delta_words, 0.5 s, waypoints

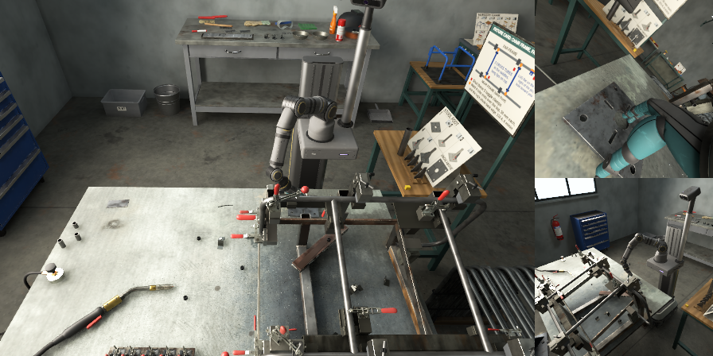R 169 1170 1174, 1 100 0, 100 -1 -4, 78, tips 13 -6 105, 18 84 106, 3 85 105. Base. Camera 1198, 2 66 76, 100 -3 0

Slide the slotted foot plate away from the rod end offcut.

R down 18 cw 1 close 1t500501501i500501500m500500500 B500500499
